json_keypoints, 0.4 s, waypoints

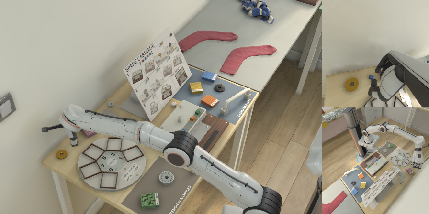R 849 -252 46, 2 -2 -100, 41 -91 2, 13, tips 24 42 154, 25 92 157, 9 62 105, -14 57 94, -30 56 85. Base. Camera 277 847 1391, 12 -71 -70, -98 -19 1
{"arm": {"points": [847.3, -250.6, 166.2, 842.5, -237.2, 45.8, 856.2, -267.7, 46.6], "thumb": [24.3, 41.9, 154.3], "index": [24.5, 91.6, 156.5], "middle": [8.9, 61.6, 105.1], "ring": [-13.7, 56.5, 93.8], "little": [-30.3, 55.8, 84.6]}, "base": [0.0, 0.0, 0.000]}

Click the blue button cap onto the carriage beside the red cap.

{"arm": {"points": [848.2, -258.0, 161.4, 842.9, -245.0, 41.1, 857.7, -274.7, 41.8], "thumb": [24.5, 41.3, 154.9], "index": [24.0, 91.8, 155.9], "middle": [8.7, 62.1, 105.2], "ring": [-13.7, 56.6, 93.5], "little": [-30.2, 55.8, 84.6]}, "base": [-0.1, -0.2, 0.000]}
